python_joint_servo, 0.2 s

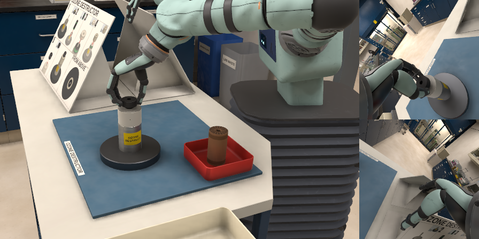R joints 132 41 -87 104 -122 96 -117, 469 31 1113, 0 0 -100, 100 0 0, 81, tips 13 -10 103, 18 89 104, 3 90 105. L joints 124 100 -117 117 -118 56 -145, 508 360 1007, 1 0 -100, -100 -2 -1, 27, tips 12 -17 104, 18 -58 105, 3 -57 105. Torso joints 207. Base. Camera 456 1152 1341, -7 -90 -43, -100 6 3
right.servo_j([2.308, 0.723, -1.523, 1.822, -2.131, 1.677, -2.034])
right.gripper.move(0.081)
right.move_thumb(0.013, -0.010, 0.103)
right.move_index(0.018, 0.089, 0.104)
right.move_middle(0.003, 0.090, 0.105)
left.servo_j([2.167, 1.742, -2.043, 2.049, -2.059, 0.982, -2.538])
left.gripper.move(0.027)
left.move_thumb(0.012, -0.017, 0.104)
left.move_index(0.018, -0.058, 0.105)
left.move_middle(0.003, -0.057, 0.105)
torso.move(0.207)
base.move(0.000, 0.000, 0.000)

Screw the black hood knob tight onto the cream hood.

left.servo_j([2.171, 1.735, -2.043, 2.045, -2.055, 1.002, -2.537])
left.gripper.move(0.028)
left.move_thumb(0.012, -0.016, 0.104)
left.move_middle(0.003, -0.058, 0.105)
